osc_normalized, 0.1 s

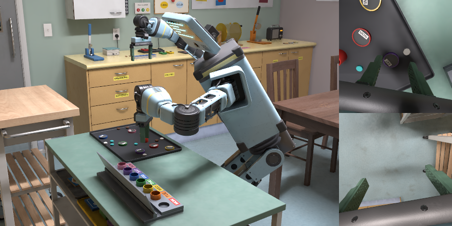R 524 -342 335, 1 0 -100, 76 65 1, 110. L 432 298 80, 1 0 -100, 18 98 0, 50. Base. Camera 223 1935 702, 6 -95 -29, -100 -6 0

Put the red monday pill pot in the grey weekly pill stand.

[0.000, 0.000, 0.000, 0.000, 0.000, 0.000, -1.00, 0.022, -0.147, -0.007, 0.000, 0.000, 0.000, 0.09, 0.000, 0.000, 0.000]
